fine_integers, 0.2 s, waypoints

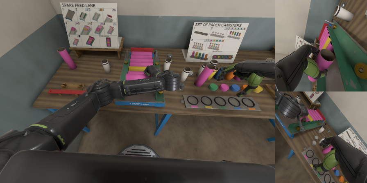R 362 -351 293, 0 0 -100, 91 41 0, 70, tips 15 4 124, 24 89 125, 6 90 125, -10 40 66, -21 39 59. L 519 -33 146, 21 53 -82, -97 1 -25, 47, tips 16 -16 124, 24 -77 125, 6 -79 125, -10 -43 56, -22 -42 51. Base. Head 3 55. Camera 95 0 607, 57 3 -82, 5 -100 0
36181,-35078,29279,-16994,-26391,-34,7044,1488,390,12445,2360,8915,12524,598,8954,12531,-977,4041,6647,-2091,3883,5949,51888,-3337,14593,-18661,17499,2916,4705,1570,-1586,12409,2430,-7722,12535,613,-7861,12491,-1036,-4324,5553,-2202,-4174,5061,0,0,0,513,9579

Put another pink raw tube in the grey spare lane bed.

36169,-35098,29266,-16994,-26387,-34,7075,1444,380,12447,2354,8968,12513,595,8929,12536,-986,4010,6604,-2059,3886,5965,51891,-3355,14075,-18656,17505,2934,3208,1681,-3289,12106,2347,-6832,12428,587,-7015,12302,-1059,-4353,5541,-2133,-4186,5140,-21,-2,0,514,9574
